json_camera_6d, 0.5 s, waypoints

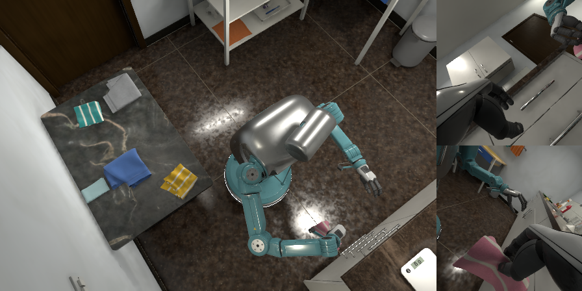R 526 409 1519, 3 36 93, 83 -52 17, 4, tips 15 30 124, 21 48 125, 4 49 125. L 760 233 1608, 37 91 18, -19 -12 98, 40, tips 15 -19 125, 21 -74 126, 4 -75 125. Base. Camera 2409, -3 -37 -93
{"right": {"position": [0.526, 0.409, 1.519], "rotation": [-0.550, -0.775, 0.312, 0.835, -0.522, 0.174], "gripper": 0.004, "thumb": [0.015, 0.030, 0.124], "index": [0.021, 0.048, 0.125], "middle": [0.004, 0.049, 0.125]}, "left": {"position": [0.760, 0.233, 1.608], "rotation": [-0.912, 0.390, -0.126, -0.185, -0.119, 0.975], "gripper": 0.040, "thumb": [0.015, -0.019, 0.125], "index": [0.021, -0.074, 0.126], "middle": [0.004, -0.075, 0.125]}, "base": [0.000, 0.000, 0.000]}

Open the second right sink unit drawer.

{"right": {"position": [0.526, 0.425, 1.558], "rotation": [-0.550, -0.775, 0.312, 0.835, -0.522, 0.175], "gripper": 0.000, "thumb": [0.016, 0.040, 0.122], "index": [0.020, 0.042, 0.122], "middle": [0.005, 0.046, 0.124]}, "left": {"position": [0.761, 0.248, 1.648], "rotation": [-0.912, 0.390, -0.125, -0.185, -0.118, 0.976], "gripper": 0.040, "thumb": [0.015, -0.019, 0.125], "index": [0.021, -0.074, 0.126], "middle": [0.004, -0.075, 0.125]}, "base": [0.000, 0.000, 0.000]}
